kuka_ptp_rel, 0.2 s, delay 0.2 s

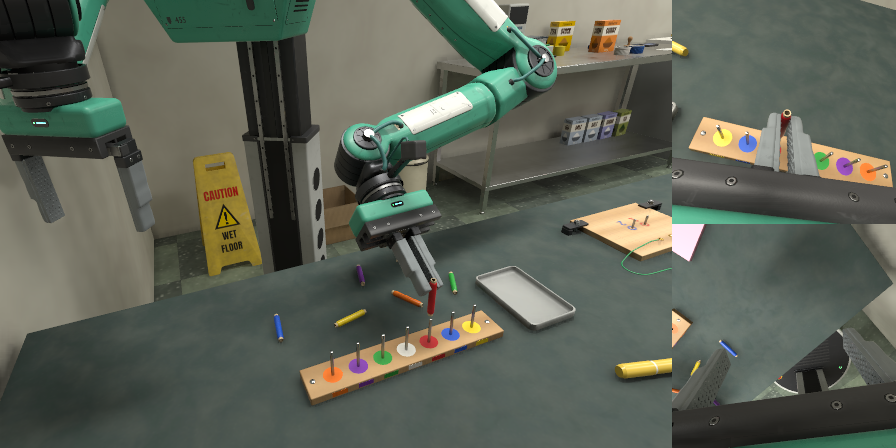R joints 45 -3 -47 84 34 -115 54, 574 56 229, 0 0 -100, 0 -100 0, 110. L joints -6 49 -34 118 -22 -79 94, 464 415 105, 63 52 -57, 65 -76 1, 8. Torso joints 856. Camera 898 416 421, -85 -23 -47, -24 97 -4

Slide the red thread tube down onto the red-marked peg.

L: PTP_REL {A1 0.02, A2 -0.16, A3 -0.18, A4 -0.33, A5 0.18, A6 -0.16, A7 -0.41}
L: GRIP(0.0)
